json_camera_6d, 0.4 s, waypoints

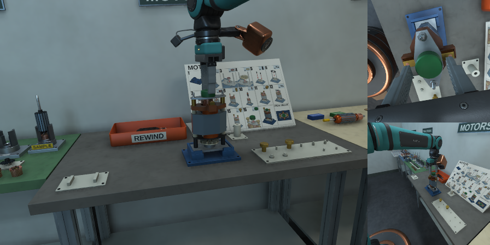R 70 -99 690, 5 96 28, -18 -26 95, 53. Base. Camera 313, -6 -96 -28
{"arm": {"position": [0.070, -0.099, 0.690], "rotation": [-0.982, 0.101, -0.161, -0.183, -0.264, 0.947], "gripper": 0.053}, "base": [0.000, 0.000, 0.000]}

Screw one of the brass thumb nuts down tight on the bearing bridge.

{"arm": {"position": [0.120, -0.130, 0.682], "rotation": [-0.887, 0.172, -0.428, -0.458, -0.222, 0.861], "gripper": 0.035}, "base": [0.000, 0.000, 0.000]}
